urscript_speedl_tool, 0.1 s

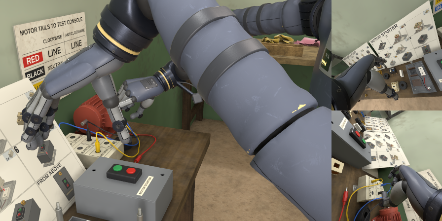R -114 363 799, -59 80 8, -60 -38 -70, 28, tips 16 17 108, 16 78 109, 6 43 74, -10 40 66, -22 39 59. L -114 208 401, 0 100 0, 100 0 -3, 96, tips 15 12 123, 21 -106 124, 4 -106 125, -13 -107 122, -28 -104 102. Base. Camera 1275, 0 39 92, 100 -1 0

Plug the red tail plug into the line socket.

speedl(in_tool([0.051, -0.065, -0.014, 0.35, 0.70, 1.12]), a=5) # right
rq_move(170) # right
set_thumb([0.000, 0.000, 0.000]) # right
set_index([0.000, 0.000, 0.000]) # right
set_middle([0.000, 0.000, 0.000]) # right
set_ring([0.000, 0.000, 0.000]) # right
set_little([0.000, 0.000, 0.000]) # right
speedl(in_tool([0.000, 0.000, 0.000, 0.00, 0.00, 0.00]), a=5) # left
rq_move(0) # left
set_thumb([0.000, 0.000, 0.000]) # left
set_index([0.000, 0.000, 0.000]) # left
set_middle([0.000, 0.000, 0.000]) # left
set_ring([0.000, 0.000, 0.000]) # left
set_little([0.000, 0.000, 0.000]) # left
set_base([0.000, 0.000, 0.00])
